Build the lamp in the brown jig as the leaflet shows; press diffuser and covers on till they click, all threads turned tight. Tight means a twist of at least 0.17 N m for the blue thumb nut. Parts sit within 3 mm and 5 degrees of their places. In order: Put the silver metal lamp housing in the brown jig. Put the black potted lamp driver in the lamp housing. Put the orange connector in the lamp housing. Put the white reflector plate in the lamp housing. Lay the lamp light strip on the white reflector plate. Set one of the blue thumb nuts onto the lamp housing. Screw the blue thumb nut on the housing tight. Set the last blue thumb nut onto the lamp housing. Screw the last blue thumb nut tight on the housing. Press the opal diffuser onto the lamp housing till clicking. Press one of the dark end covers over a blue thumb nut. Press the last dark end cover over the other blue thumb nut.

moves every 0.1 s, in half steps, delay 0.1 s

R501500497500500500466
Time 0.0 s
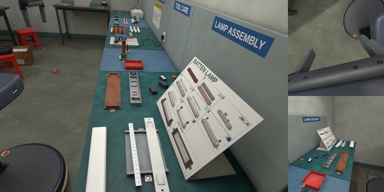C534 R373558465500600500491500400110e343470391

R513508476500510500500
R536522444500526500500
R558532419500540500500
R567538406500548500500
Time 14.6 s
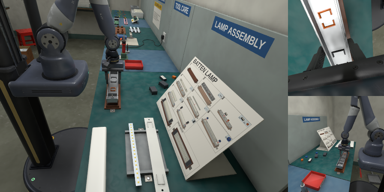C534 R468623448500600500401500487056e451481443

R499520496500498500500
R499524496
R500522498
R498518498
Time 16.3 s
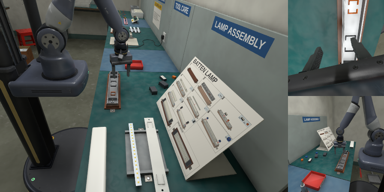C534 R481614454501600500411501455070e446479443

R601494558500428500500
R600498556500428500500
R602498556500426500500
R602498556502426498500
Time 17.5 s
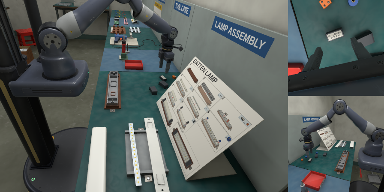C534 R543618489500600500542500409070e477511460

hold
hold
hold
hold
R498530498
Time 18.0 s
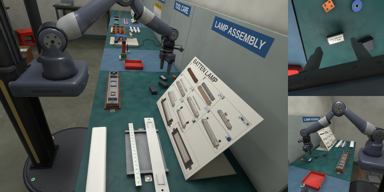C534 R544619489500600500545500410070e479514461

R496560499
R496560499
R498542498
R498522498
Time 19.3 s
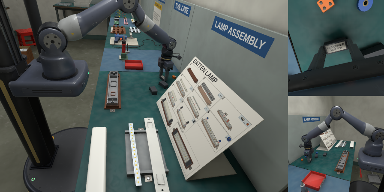C534 R544632489500600500544500410052e482520463

R498498498500500500490
R498488498500500500490
R500466498500500500490
R491442494
R473424489500502500500
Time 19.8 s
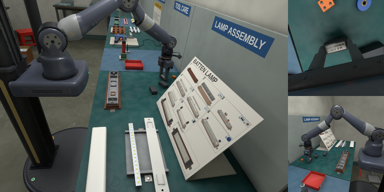C534 R544629489500600500544500410051e481519462

R447424478500506500500
R418438465500510500500
R398460456500512500500
R387476452500514502500
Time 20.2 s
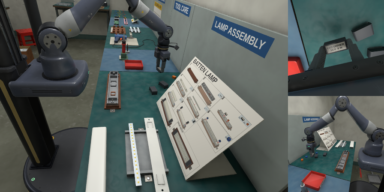C534 R533614485501600500541500409051e472502458

R387490454500514502500
R387498454500514502500
R387500452500514500500
R387500452500514500500
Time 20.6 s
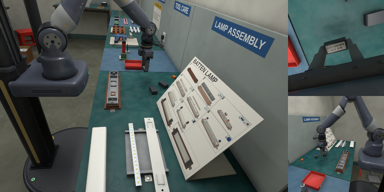C534 R509611475501600501531500405051e458488453

R385502453498512502500
R387506454498512502500
R389514454500514500500
R400524456500512500500
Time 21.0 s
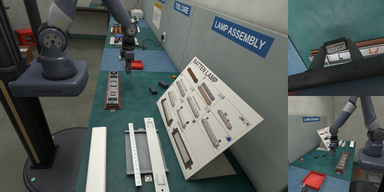C534 R484612465500600500521500402051e445479448

R423530468500508502500
R456534482500506502500
R480528490
R493512495
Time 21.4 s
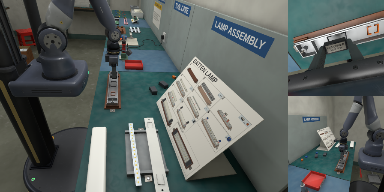C534 R467618459500600500514500401051e444478447

hold
hold
hold
R500514500
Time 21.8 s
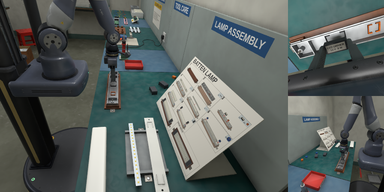C534 R466619458500600500514500401051e445479448

R500528498
R500534498
R500530498
R500524500
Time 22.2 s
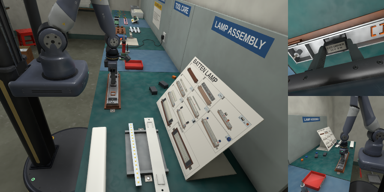C534 R466625458500600500514500401051e451483451

R500518500500500500511
hold
R500502498
hold
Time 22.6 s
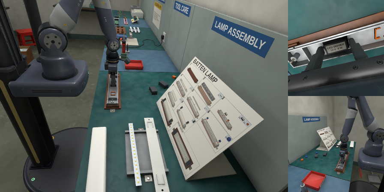C534 R466628458500600500514500401062e455486453

hold
hold
R500476498
R504452501
R526438509502494498500
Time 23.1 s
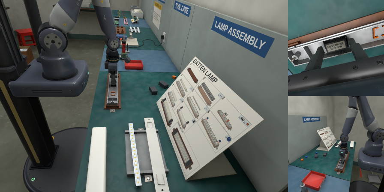C534 R467625458500600500514500401062e453485452

R555438522502486498474
R584450533501480496500
R606468543501474496500
R617484545501472496500
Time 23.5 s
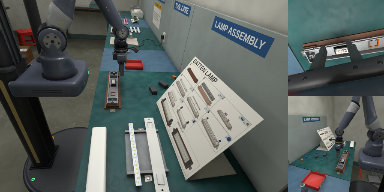C534 R481613464503600501525501403044e444479447

R617494545501472496500
R617496547501472494500
R615498547501472494500
R617498547501472494500
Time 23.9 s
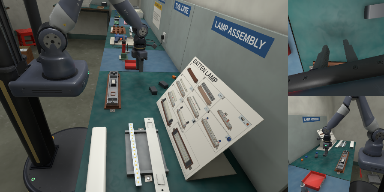C534 R507612474505600503545500411036e455485451

R617498545501472494500
R615496545500472492500
R617498545498472492500
R617500545499472494500
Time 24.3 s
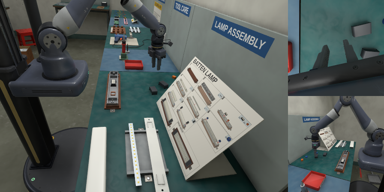C534 R533612484509600504564498423036e467496456

R615502545501472494500
R608508542500474492500
R595518539500478492500
R566526526501484494500
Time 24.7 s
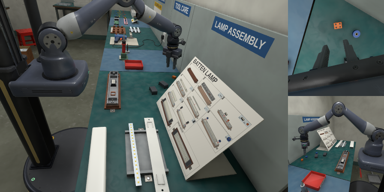C534 R557614494511599505578494438036e479514461

R537526513501492496500
R515514505
hold
R500498498
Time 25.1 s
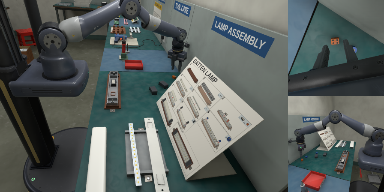C534 R564619497513599506581493442036e485527463

R500498498500500500500
hold
hold
R496528499500522500500
